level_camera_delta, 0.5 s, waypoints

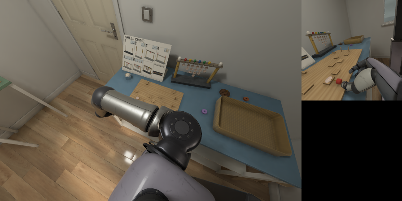R -146 643 367, 41 50 77, 89 -3 -45, 17, tips 13 19 105, 13 59 106, 6 37 63, -9 34 55. Base. Head -55 58. Camera 1491, 0 85 53, 100 0 0

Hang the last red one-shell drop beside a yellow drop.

R517528531500500501499t500500500i500500500m500500500r500500500 B500500500
